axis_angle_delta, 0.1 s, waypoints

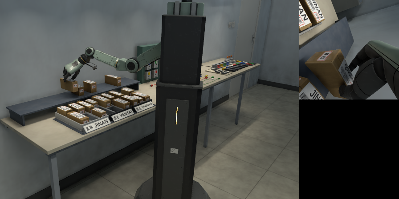R 149 828 128, 27 51 -81, -88 47 0, 25, tips 20 25 148, 20 85 150, 8 53 82, -13 48 74. Base. Camera -1602 -93 666, 93 17 -34, 19 -98 3

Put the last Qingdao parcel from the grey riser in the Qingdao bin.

position: 0.6 -1.1 4.6; rotation: -0.41 0.66 0.63 0.6; gripper: 1.1; thumb: 0.0 1.0 -0.2; index: 0.1 -1.0 -0.2; middle: 0.0 0.0 -0.3; ring: 0.0 0.0 -0.2
base: 0.1 0.0 0.0
